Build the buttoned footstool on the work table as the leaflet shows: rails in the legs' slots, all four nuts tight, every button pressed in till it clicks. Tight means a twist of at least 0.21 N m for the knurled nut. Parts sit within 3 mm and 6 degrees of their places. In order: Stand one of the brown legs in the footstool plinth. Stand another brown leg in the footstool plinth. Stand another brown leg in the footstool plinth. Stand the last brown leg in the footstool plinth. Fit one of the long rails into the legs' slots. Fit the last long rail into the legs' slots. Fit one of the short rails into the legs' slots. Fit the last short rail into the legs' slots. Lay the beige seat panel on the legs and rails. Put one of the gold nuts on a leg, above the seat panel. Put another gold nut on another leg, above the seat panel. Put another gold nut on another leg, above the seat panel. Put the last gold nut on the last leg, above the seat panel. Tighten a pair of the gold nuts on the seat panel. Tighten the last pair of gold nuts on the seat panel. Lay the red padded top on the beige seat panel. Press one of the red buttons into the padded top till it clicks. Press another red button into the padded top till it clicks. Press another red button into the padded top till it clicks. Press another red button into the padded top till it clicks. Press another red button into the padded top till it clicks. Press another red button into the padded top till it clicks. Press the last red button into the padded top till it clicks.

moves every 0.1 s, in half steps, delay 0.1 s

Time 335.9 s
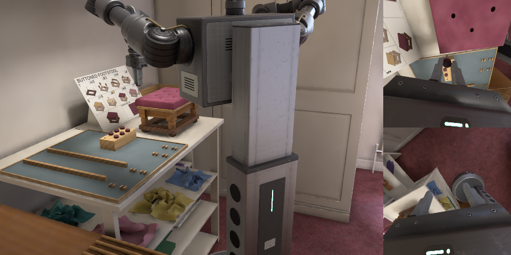C520 R588587671500600500572500430075e645503649 L442586645500600500564500423021e422497592

B500500462
L496500498 B500500477
R496498501 B500500490
R494500502 L495500496502498499500
L496500498
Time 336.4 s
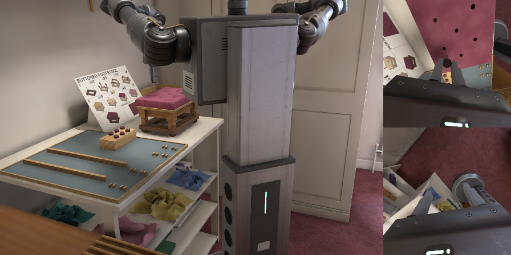C520 R601587666500600500564500423075e654503640 L453586654499600500556500417021e426497601

L497500500500500500500
hold
hold
L502502506
L502506510500502500500
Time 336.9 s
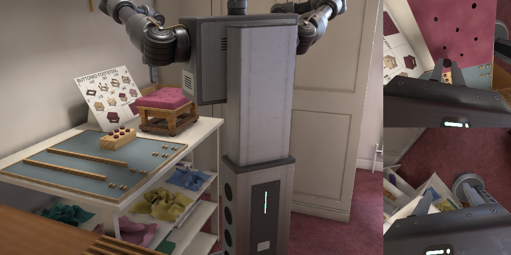C520 R601587666500600500564500424075e653503640 L453586654500600500556500417021e426497601

L503510515
L505512518500502500500
L506510515498502501500
L505506511498502501500
L503502508500502500500
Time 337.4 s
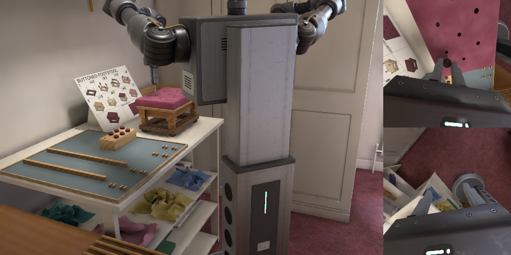C520 R601587666500600500565500424075e653503640 L454588658499600499555500416021e430499604

L500502503
hold
L499500498
hold
hold
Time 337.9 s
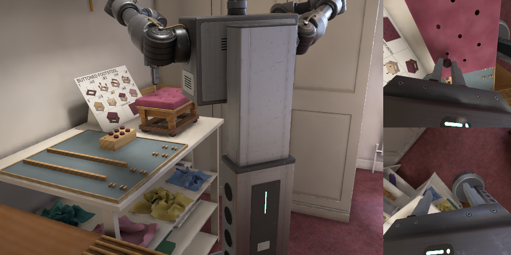C520 R601587666500600500565500424075e653503640 L454589658499600499554500416021e430500605

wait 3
L500510500
L500520500
L500528500
L500530500
L499538498
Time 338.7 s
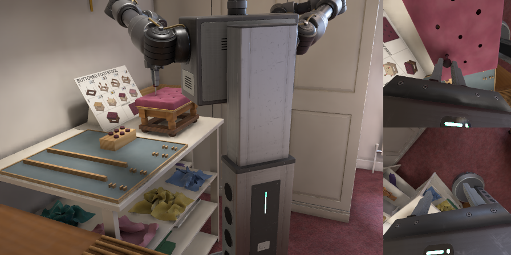C520 R601587666500600500565500424075e653503640 L454593659499600499554500416021e430503606

L499546498
L500540500
L500528500
L500520500
L502516499
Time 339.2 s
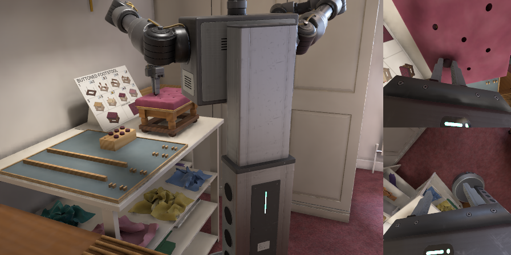C520 R601587666500600500565500424075e653503640 L454603659499600499554500416021e429509608

L502512499
hold
hold
L502506499
L502502499497500500515
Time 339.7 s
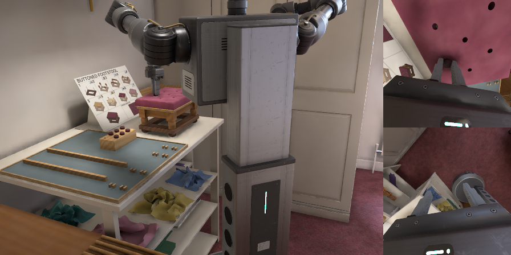C520 R601587666500600500565500424075e653503641 L454603658499600500554500416021e429509608

L502502499497500500512
hold
hold
hold
hold
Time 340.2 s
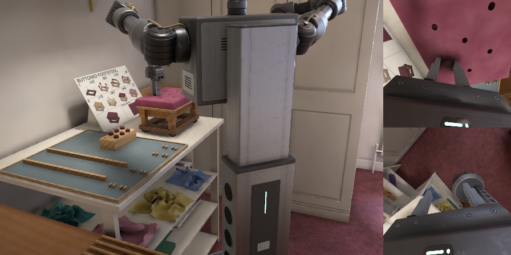C520 R601587666500600500564500424075e653503640 L454603658499600499554499416033e430510608

hold
L497492495
L490484490500498500500
L481480477502496499500e475478478
L471482462502494499500
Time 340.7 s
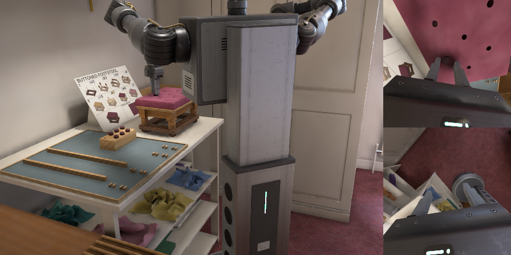C520 R601587666500600500565500424075e653503640 L453601657499600499555499417033e429508607

L458484447500492500500
L447492435500490500500
L438502426500490500500
L435514421500490500500
L435522418500488500500
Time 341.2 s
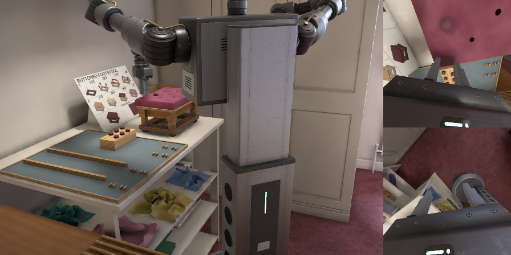C520 R601587666500600500565500424075e653503640 L438600639499600500562500422033e409506591

L435530418499488498500e434514431
L436536420499488498500e442516431
L440542425500488500500
L440548425500488500500e445544429
L441550427500490500500e448552426
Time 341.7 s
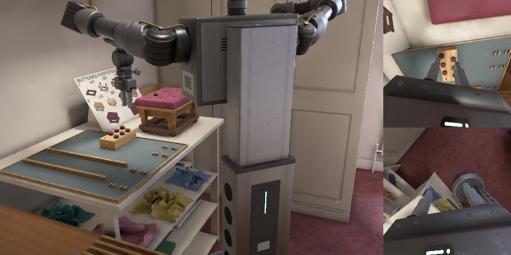C520 R601587666500600500565500424075e654503640 L422610618500600500571500429033e393512572

L443552430500490500500e454552427
L448550436500492500500
L460544450500494500500
L470540460500494500500e482540457
L480528475e488532469
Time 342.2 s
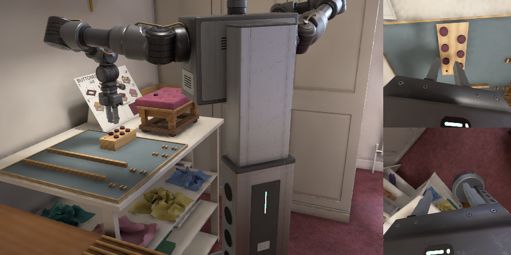C520 R601587666500600500565500424075e653503641 L409623603500600500575500434033e384524556

L487518485500498500500e495516486
Le498508494
L499502498
hold
hold
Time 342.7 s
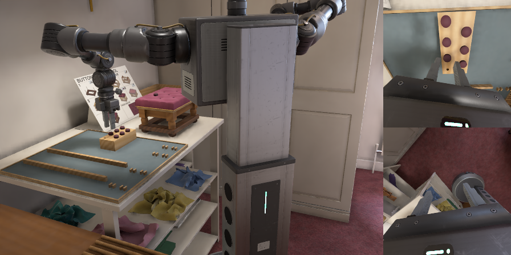C520 R601587666500600500565500424075e653503640 L408625601500600500576500435033e383526554

hold
hold
L501514502
L501526502
L501532502
L500528500
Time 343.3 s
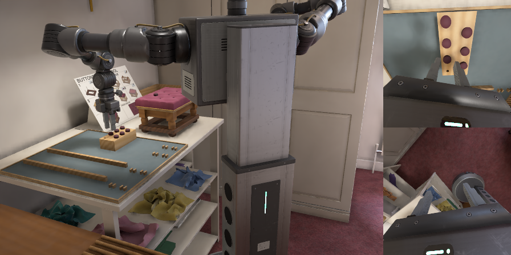C520 R601587666500600500565500424075e653503640 L408628601500600500576500435033e384528555

L500518500
L502508499500500500479
hold
L500502500
hold
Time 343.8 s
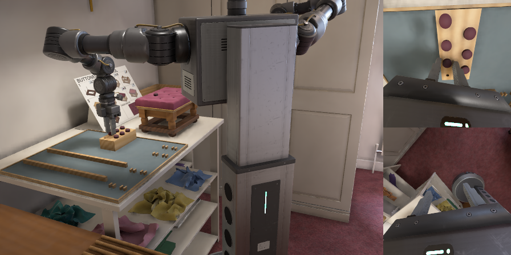C520 R601587666500600500565500424075e653503640 L408632601500600500576500435022e384530556

hold
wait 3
L500488500
L500474500
L500456500
L502446499e501464494
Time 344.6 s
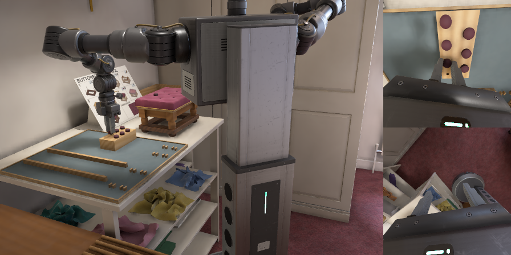C520 R601587666500600500565500424075e653503640 L408628602500600500576500435021e383528554

L500450500e501468494
L500466500
L500484500
hold
hold
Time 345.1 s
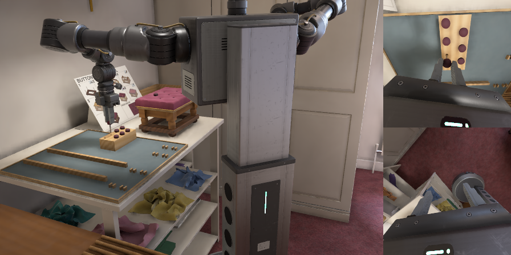C520 R601587666500600500565500424075e653503640 L408619602500600500576500435021e383523553

hold
L500498500
hold
hold
L500498500
hold
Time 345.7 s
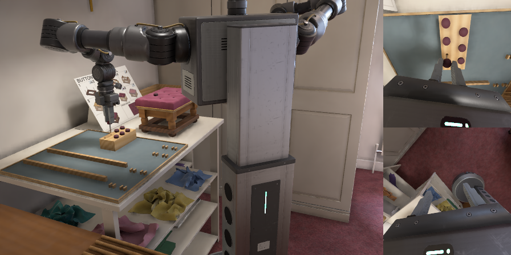C520 R601587666500600500565500424075e653503640 L408619602500600500576500435021e383523553

hold
hold
L506492508
L512484516
L521472529498502501500
L532460541498506501500
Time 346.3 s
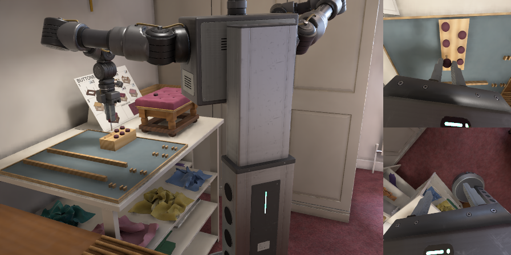C520 R600587666500600500565500424075e653503640 L410616605500600500576500435021e385521556

L542450556500508500500
L549442566500508500500
L554438572500508500500e542452570
L559436576500508500500e555436574
L558438579500508500500e561438572
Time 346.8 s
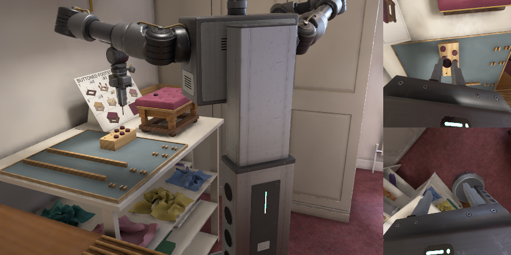C520 R601587666500600500565500424075e653503640 L422602620500600500571500430021e392513570

L559442581500508500500e561454569
L560450582500510500500e567466570
L562458584500510500500
L564466587500510500500
L566476590500510500500
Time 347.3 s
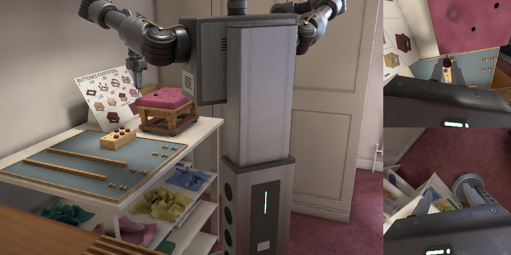C520 R601587666500600500565500424075e653503640 L438589642500600499565499424021e409501589

L569484591500510500500
L568492589502510499500
L565500589502510499500
L560508582501508502500
L550510567501508502500
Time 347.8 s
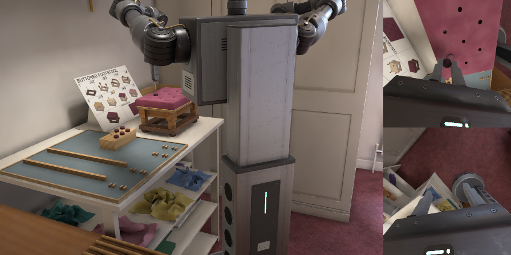C520 R601587666500600500565500424075e653503640 L457586668500600498557499418021e440503611

L539512551503506500500
L523510535503504500500
L512508521
L504506509
L501502502
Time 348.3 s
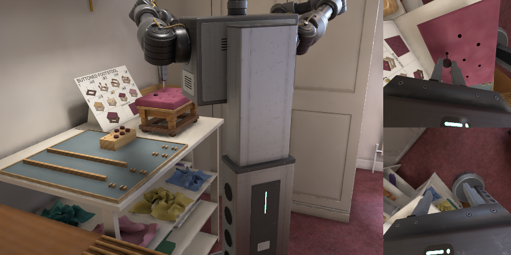C520 R601587666500600500565500424075e653503640 L463589676500600499555500416021e452507616

hold
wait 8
L499502498
hold
hold
hold
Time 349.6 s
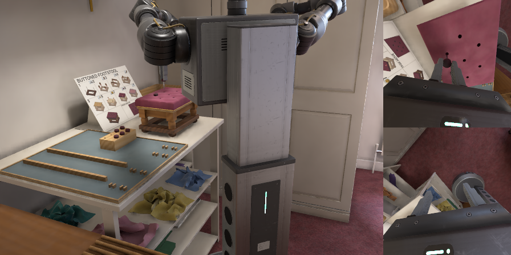C520 R601587666500600500565500424075e653503640 L463589676500600499555500416021e452508616

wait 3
L500510500
L500520500500502500500
L500528500e497510502
L499530498
L500538497
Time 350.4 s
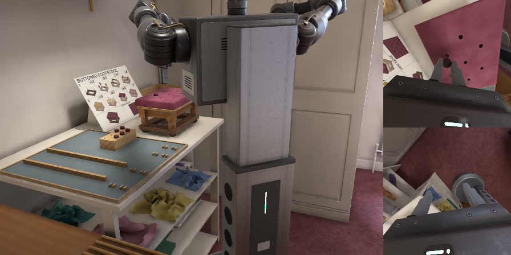C520 R601587666500600500565500424075e653503641 L463594676500600499554500416021e452510617

L500546500
L500540500
L498530501
L500520500
L500516500
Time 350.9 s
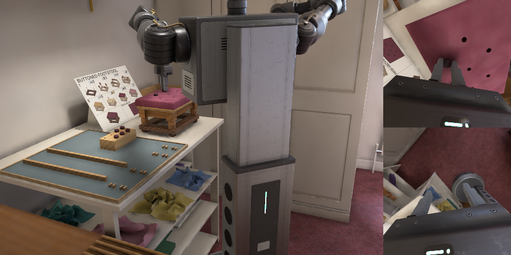C520 R601587666500600500565500424075e653503641 L463603676500600499554500416021e451515618

hold
hold
L502510499
hold
hold
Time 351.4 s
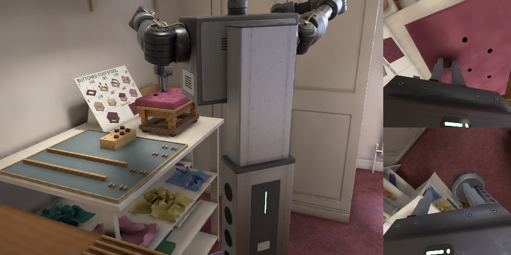C520 R601587666500600500565500424075e653503641 L463603676499600500554500416021e451516618

L502506499
L502504499499500498515
L502502499499500498512
hold
hold
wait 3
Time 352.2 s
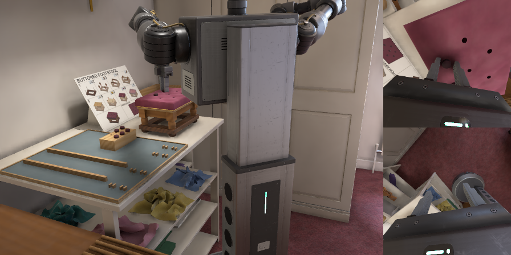C520 R601587666500600500564500424075e653503640 L463604676500600499554499416033e451516618

L497492495
L490484490
L481478477
L473478462
L458480447
L448484434e414470455
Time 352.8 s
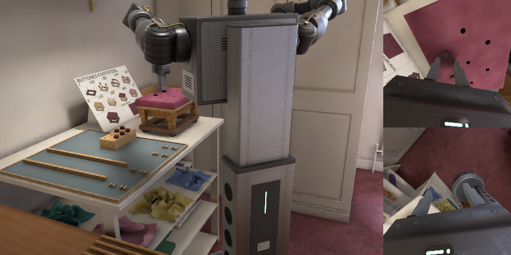C520 R601587666500600500565500424075e653503640 L459599670500600500554500416033e439511613

L441492424500498500500e409474447
L437498417
L434504414
L433510415
L434518417499498498500
